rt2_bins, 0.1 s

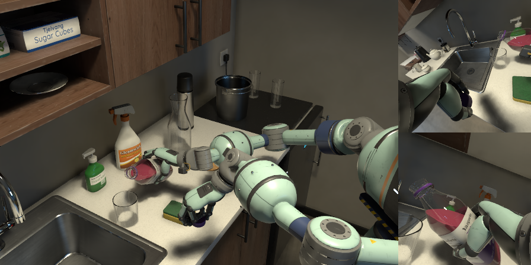R 659 -508 108, 55 -20 -81, 47 -73 50, 65, tips 15 5 124, 20 85 125, 3 85 125, -13 86 121. L 562 -196 159, 0 -12 -99, -100 -6 1, 31, tips 14 -21 124, 23 -65 125, 6 -69 125, -11 -43 56. Camera 741 582 899, -20 -84 -51, -97 23 0

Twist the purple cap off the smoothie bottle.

0 127 127 126 123 132 128 122 128 128 128 128 128 128 128 128 128 128 128 128 130 124 115 132 127 114 212 128 128 128 128 128 128 128 128 128 128 128 128
